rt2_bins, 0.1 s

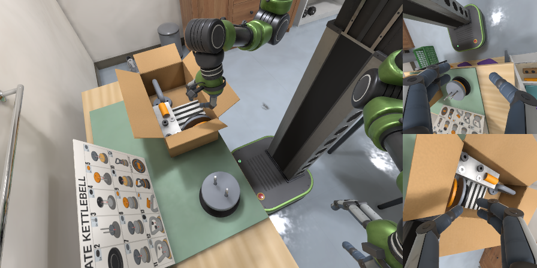R 425 -106 287, 23 -37 -90, 39 -81 44, 24, tips 0 -21 146, 12 20 146, -12 20 147. L 264 390 263, -15 -40 -90, 30 85 -43, 70, tips 0 44 145, 12 -43 147, -12 -43 147. Base. Camera 575 333 776, -18 -52 -83, -92 40 -5

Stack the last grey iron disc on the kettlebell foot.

0 128 125 124 137 133 118 207 128 128 128 128 128 128 128 128 128 128 128 128 128 128 128 113 128 128 128 128 128 128 128 128 128 128 128 128
